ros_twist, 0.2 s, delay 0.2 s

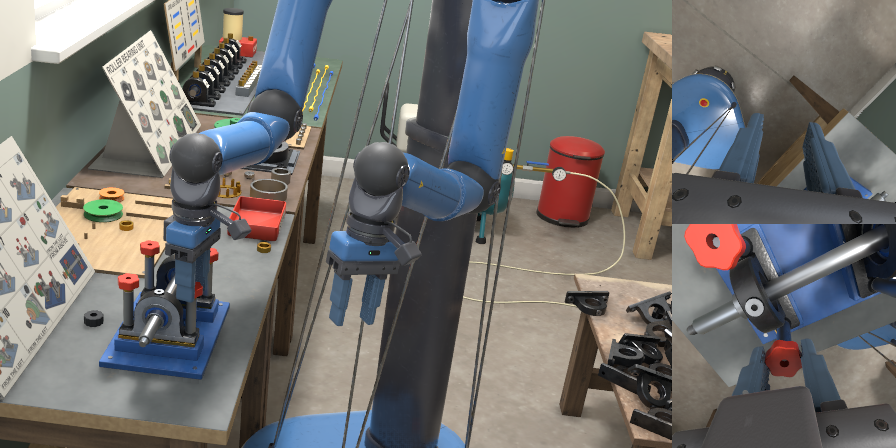R 510 7 129, 0 0 -100, -90 -44 0, 34. L 419 277 179, 14 2 -99, 94 -32 12, 40. Base. Camera 1267 1032 832, -66 -63 -41, -72 69 9

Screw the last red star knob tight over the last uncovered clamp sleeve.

right_twist: {linear: {x: 0.000, y: 0.000, z: 0.000}, angular: {x: 0.00, y: 0.00, z: 0.00}}
right_gripper: {position: 0.044}
left_twist: {linear: {x: 0.000, y: 0.000, z: 0.000}, angular: {x: 0.00, y: 0.00, z: 0.00}}
left_gripper: {position: 0.040}
cmd_vel: {linear: {x: 0.000, y: 0.000}, angular: {z: 0.00}}
